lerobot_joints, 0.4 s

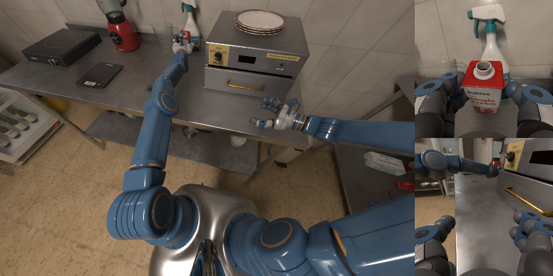R joints 39 25 26 122 69 53 -53, 457 -98 88, 33 92 -21, 94 -34 0, 85, tips 0 -55 116, 15 53 117, -15 53 117. L joints 16 76 19 24 -18 -18 67, 868 359 115, 97 20 10, 20 -98 -3, 47, tips 0 36 116, 16 -35 117, -15 -32 117. Torso joints 75. Camera 48 17 495, 51 13 -85, 25 -97 0
{"right_j1.pos": 39.1, "right_j2.pos": 24.6, "right_j3.pos": 26.3, "right_j4.pos": 121.7, "right_j5.pos": 68.7, "right_j6.pos": 52.9, "right_j7.pos": -53.4, "right_grip.pos": 74, "right_thumb_x.pos": 0.0, "right_thumb_y.pos": -54.8, "right_thumb_z.pos": 116.1, "right_index_x.pos": 15.4, "right_index_y.pos": 53.0, "right_index_z.pos": 117.2, "right_middle_x.pos": -15.2, "right_middle_y.pos": 53.1, "right_middle_z.pos": 117.2, "left_j1.pos": 16.2, "left_j2.pos": 76.2, "left_j3.pos": 19.5, "left_j4.pos": 23.7, "left_j5.pos": -18.0, "left_j6.pos": -18.3, "left_j7.pos": 67.0, "left_grip.pos": 41, "left_thumb_x.pos": 0.0, "left_thumb_y.pos": 36.3, "left_thumb_z.pos": 115.8, "left_index_x.pos": 15.7, "left_index_y.pos": -34.6, "left_index_z.pos": 117.2, "left_middle_x.pos": -15.1, "left_middle_y.pos": -32.2, "left_middle_z.pos": 117.3, "t1.pos": 75.3}

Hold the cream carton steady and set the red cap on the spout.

{"right_j1.pos": 39.1, "right_j2.pos": 24.6, "right_j3.pos": 26.3, "right_j4.pos": 121.8, "right_j5.pos": 68.7, "right_j6.pos": 53.0, "right_j7.pos": -53.4, "right_grip.pos": 75, "right_thumb_x.pos": 0.0, "right_thumb_y.pos": -55.9, "right_thumb_z.pos": 115.9, "right_index_x.pos": 15.4, "right_index_y.pos": 53.4, "right_index_z.pos": 117.1, "right_middle_x.pos": -15.2, "right_middle_y.pos": 53.5, "right_middle_z.pos": 117.2, "left_j1.pos": 16.3, "left_j2.pos": 76.2, "left_j3.pos": 19.5, "left_j4.pos": 24.2, "left_j5.pos": -18.1, "left_j6.pos": -18.9, "left_j7.pos": 67.0, "left_grip.pos": 28, "left_thumb_x.pos": 0.0, "left_thumb_y.pos": 27.5, "left_thumb_z.pos": 113.3, "left_index_x.pos": 15.2, "left_index_y.pos": -24.7, "left_index_z.pos": 114.2, "left_middle_x.pos": -13.7, "left_middle_y.pos": -28.1, "left_middle_z.pos": 116.5, "t1.pos": 75.3}
